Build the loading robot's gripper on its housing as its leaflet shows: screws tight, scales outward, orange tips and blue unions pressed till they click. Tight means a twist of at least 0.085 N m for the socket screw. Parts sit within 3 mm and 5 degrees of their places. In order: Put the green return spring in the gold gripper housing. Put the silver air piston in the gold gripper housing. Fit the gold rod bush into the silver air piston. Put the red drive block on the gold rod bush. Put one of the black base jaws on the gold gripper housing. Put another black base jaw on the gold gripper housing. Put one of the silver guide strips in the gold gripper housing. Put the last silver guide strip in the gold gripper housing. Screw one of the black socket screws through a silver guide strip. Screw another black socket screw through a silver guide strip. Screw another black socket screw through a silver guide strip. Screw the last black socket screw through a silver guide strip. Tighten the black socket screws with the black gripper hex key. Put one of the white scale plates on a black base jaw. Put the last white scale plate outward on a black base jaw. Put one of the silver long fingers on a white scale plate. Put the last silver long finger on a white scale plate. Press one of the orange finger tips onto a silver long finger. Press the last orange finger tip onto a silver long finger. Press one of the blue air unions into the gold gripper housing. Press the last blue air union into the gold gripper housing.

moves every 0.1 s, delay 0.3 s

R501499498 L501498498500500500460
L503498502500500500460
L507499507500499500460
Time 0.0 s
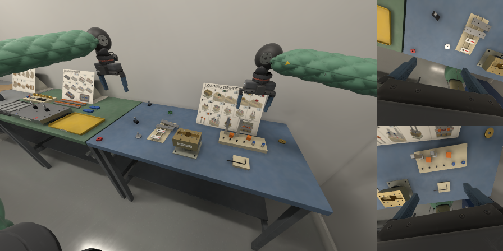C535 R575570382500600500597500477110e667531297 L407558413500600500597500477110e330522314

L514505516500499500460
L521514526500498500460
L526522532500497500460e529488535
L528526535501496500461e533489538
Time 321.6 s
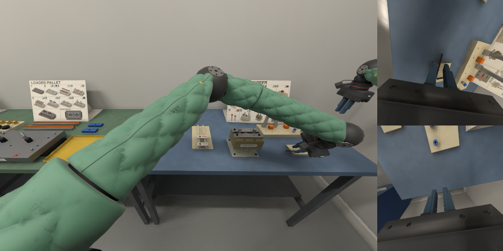C535 R709587402500600500502500600015e678545279 L636619363500587550501450587016e516532355

R497497499 L497498500
L497498500
hold
R499498499
hold
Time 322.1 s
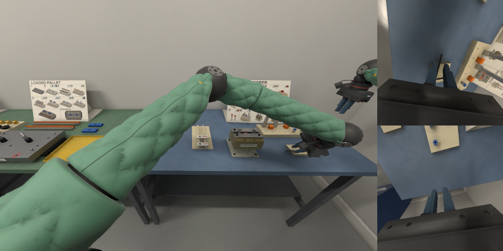C535 R709587402500600500502500600015e678545279 L635619363500587550501450587016e515532355

hold
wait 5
L500498499
hold
hold
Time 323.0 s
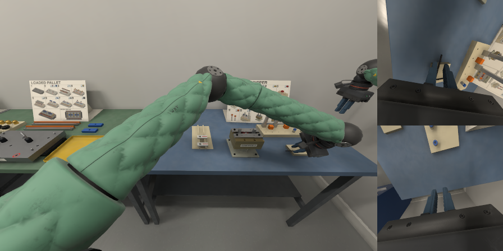C535 R709587402500600500502500600015e678545279 L635619364500587550501450587016e515532356

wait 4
L499504503500501500500
L500511507501502500500
L499516509
L499517509
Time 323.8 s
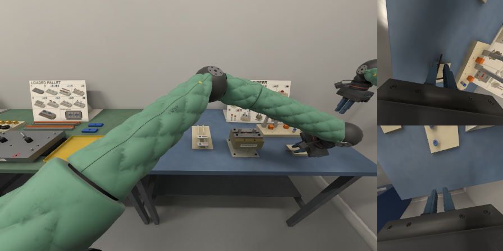C535 R709587402500600500502500600015e678545279 L635619364500587550501450587016e515532355

L499511507
L499504503500500499500
hold
hold
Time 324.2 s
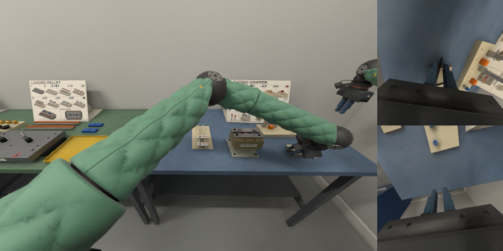C535 R709587402500600500502500600015e678545279 L636626368501586550502450586016e516536356

hold
hold
L499499499500500500485
hold
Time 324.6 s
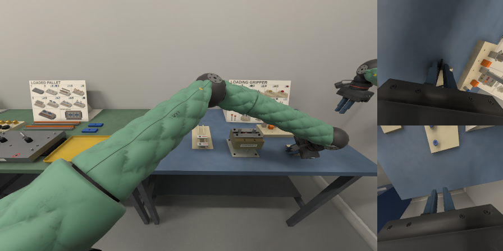C535 R709587402500600500502500600015e678545279 L636627368501586550502450586016e515537356

hold
hold
hold
hold
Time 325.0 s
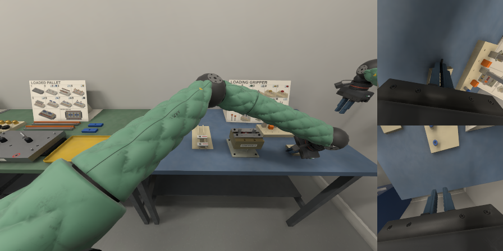C535 R709587402500600500502500600015e678545279 L636627368501586550502450586004e515537356

R498498499500500500521 L498491500e507501496
L497483499500499498500
L492475499499492489500
L484471499498484479500
L479470499496480472500
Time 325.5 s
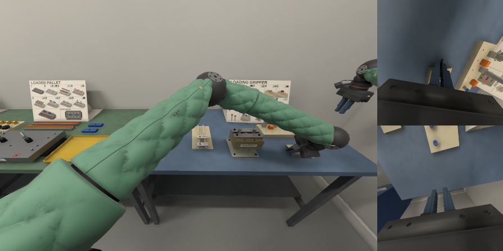C535 R708588402500600500502500600015e678545279 L635625368501586550501450586004e515536356

L478473499493478469500
L479477499491478470500
L480479498489478470500
L480480498487478469500
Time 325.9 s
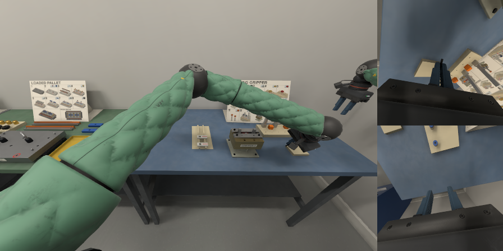C535 R708587402500600500502500600036e678545279 L629614368518585549465459584004e501531364

L480481498486480471500
L480481498484481471500
L480481498482481471500
L479482498480482472500
